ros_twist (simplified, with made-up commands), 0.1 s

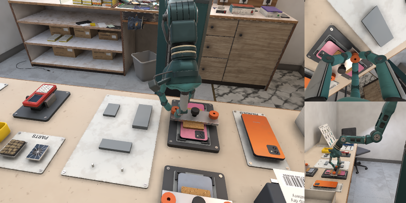R 454 166 854, -7 -5 -100, -83 -55 9, 23, tips 0 -20 152, 17 10 153, -18 10 152. Base. Camera 891 276 1208, -74 -31 -60, -41 91 3

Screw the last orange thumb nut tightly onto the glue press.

twist: {linear: {x: 0.005, y: -0.006, z: 0.004}, angular: {x: 0.00, y: 0.01, z: 1.74}}
gripper: {position: 0.025}
thumb: {thumb_x: 0.000, thumb_y: -0.017, thumb_z: -0.002}
index: {index_x: 0.017, index_y: 0.010, index_z: 0.002}
middle: {middle_x: -0.013, middle_y: 0.018, middle_z: 0.001}
cmd_vel: {linear: {x: 0.000, y: 0.000}, angular: {z: 0.00}}
